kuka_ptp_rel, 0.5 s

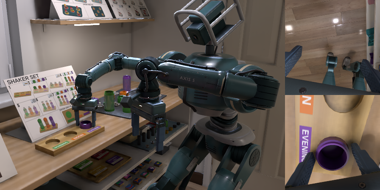R joints 96 66 -104 100 91 -81 -11, 452 -357 42, 0 0 -100, 71 -71 0, 69. L joints 107 41 -94 88 103 -98 47, 502 212 199, 0 0 -100, 0 -100 0, 110. Torso joints 272. Base. Camera 953 837 558, -55 -79 -28, -82 57 1

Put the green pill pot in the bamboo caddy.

R: PTP_REL {A1 5.53, A2 9.83, A3 3.79, A4 7.01, A5 1.96, A6 -8.89, A7 -1.71}
